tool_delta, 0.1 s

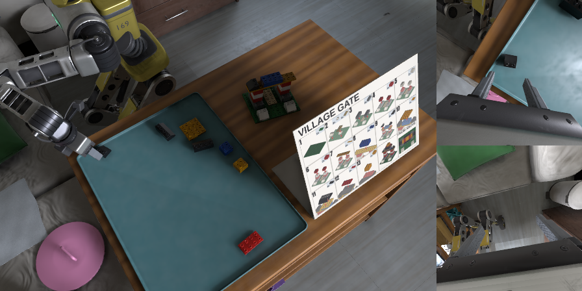R -896 848 1129, 0 100 0, -56 0 83, 110. L -416 881 510, 12 98 17, 83 0 -55, 62. Base. Camera 1735, -4 86 51, 100 4 0

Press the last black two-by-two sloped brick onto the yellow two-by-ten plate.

R500500500500500500500 L497482502501501497500
